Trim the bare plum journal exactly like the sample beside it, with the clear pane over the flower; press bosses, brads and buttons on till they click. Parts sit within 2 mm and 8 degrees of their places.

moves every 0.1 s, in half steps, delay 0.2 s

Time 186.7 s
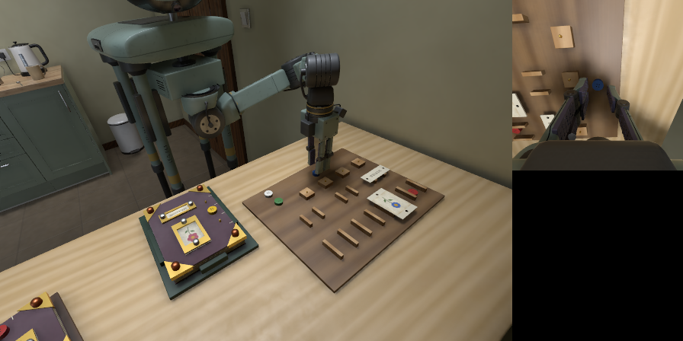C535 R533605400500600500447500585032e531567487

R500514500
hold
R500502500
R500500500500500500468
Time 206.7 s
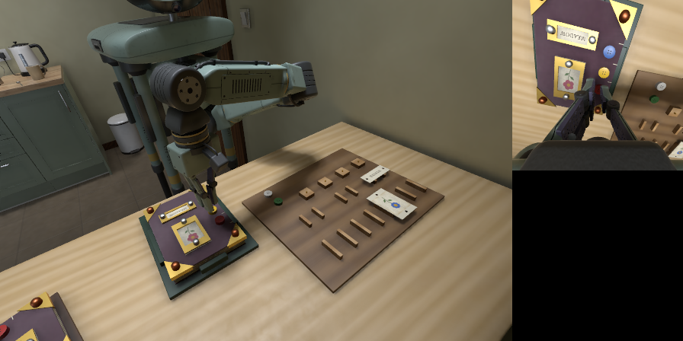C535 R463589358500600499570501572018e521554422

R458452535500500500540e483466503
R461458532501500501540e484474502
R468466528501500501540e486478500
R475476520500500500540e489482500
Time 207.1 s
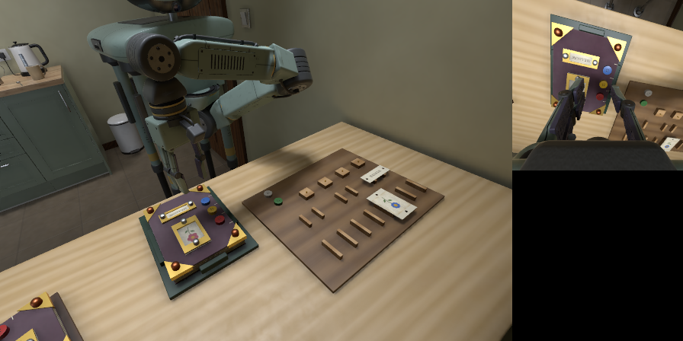C535 R454578366500600500570500572058e518547423

R483484515500500500540e493488502
R492494506501500501540
R499498501501500501540
hold
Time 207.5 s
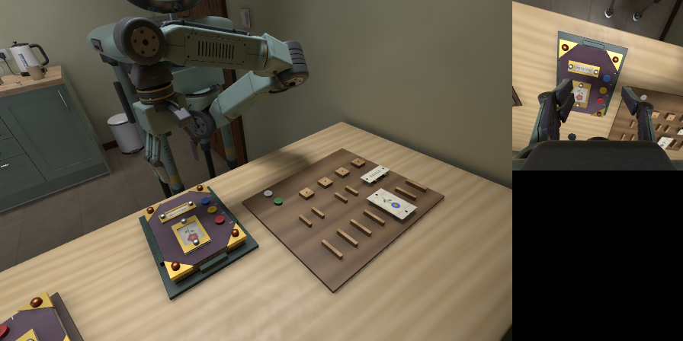C535 R451575368500600500570500572089e516544423

hold
hold
hold
hold
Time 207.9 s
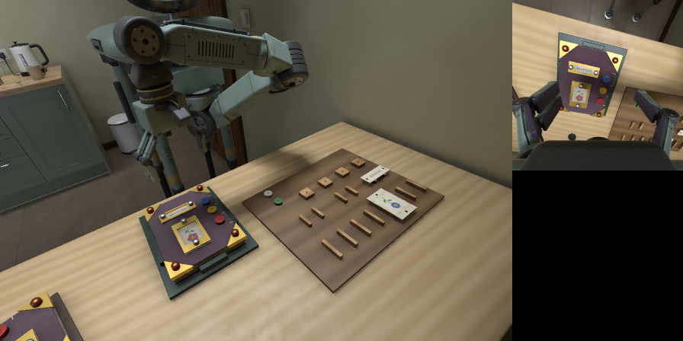C535 R451575368500600500570500572120e516544423

hold
hold
hold
hold
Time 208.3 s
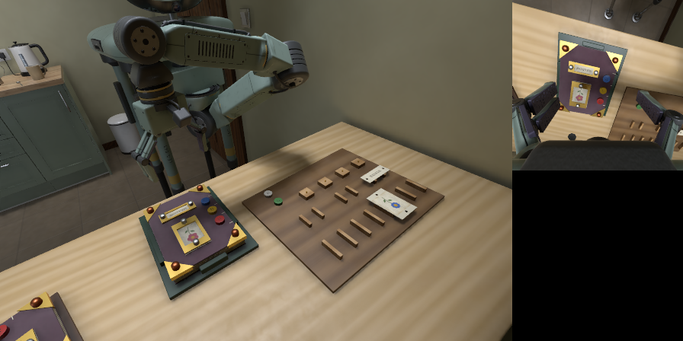C535 R451575368500600500570500572120e516544423

hold
hold
hold
hold
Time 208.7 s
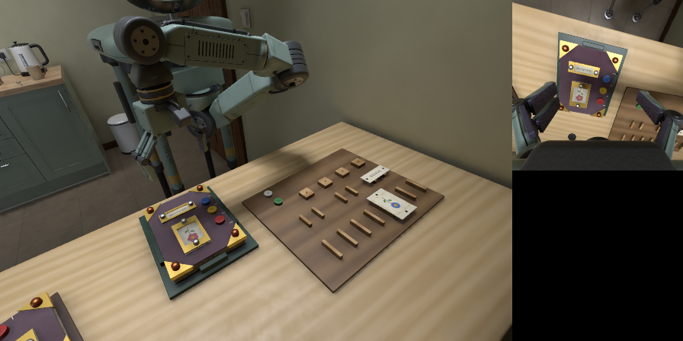C535 R451575368500600500570500572120e516544423

done
